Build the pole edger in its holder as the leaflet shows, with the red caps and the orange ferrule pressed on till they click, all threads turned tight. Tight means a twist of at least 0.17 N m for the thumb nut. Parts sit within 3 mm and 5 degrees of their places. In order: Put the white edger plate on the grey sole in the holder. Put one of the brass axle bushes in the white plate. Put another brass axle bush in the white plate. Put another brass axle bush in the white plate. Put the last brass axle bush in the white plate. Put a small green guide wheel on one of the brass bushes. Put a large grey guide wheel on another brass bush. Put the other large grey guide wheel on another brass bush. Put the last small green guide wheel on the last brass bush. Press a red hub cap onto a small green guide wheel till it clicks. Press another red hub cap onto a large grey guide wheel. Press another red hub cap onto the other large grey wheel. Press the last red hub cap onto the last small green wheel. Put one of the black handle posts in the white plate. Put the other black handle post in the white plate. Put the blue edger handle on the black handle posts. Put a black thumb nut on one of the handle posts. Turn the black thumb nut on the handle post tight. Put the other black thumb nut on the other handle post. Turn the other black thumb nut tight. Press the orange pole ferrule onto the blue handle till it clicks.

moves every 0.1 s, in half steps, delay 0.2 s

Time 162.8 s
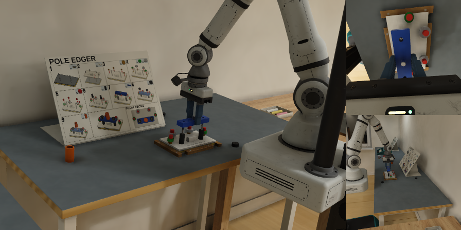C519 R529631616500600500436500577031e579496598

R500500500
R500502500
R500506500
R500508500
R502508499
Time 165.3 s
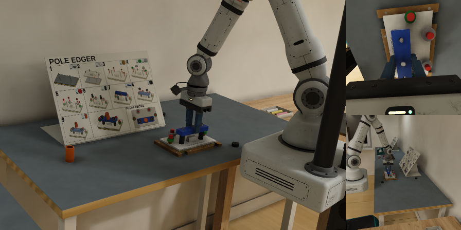C519 R530638616500600500437500577031e572499601

R500496500
R500486500501500502500
R500474500501498502500
R504452502500496503500
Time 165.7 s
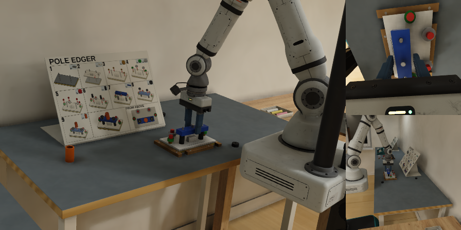C519 R530638616500600500437500578042e572500601

R508440504498490501497
R519446505497476503500
R533466506494460505500
R547492511492444506500
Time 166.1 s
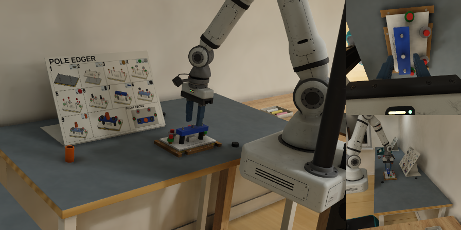C519 R530630617499600500434499575042e580495598

R557510513489432506500
R563518514488426504500
R563518514487426503500
R564518513486426501500
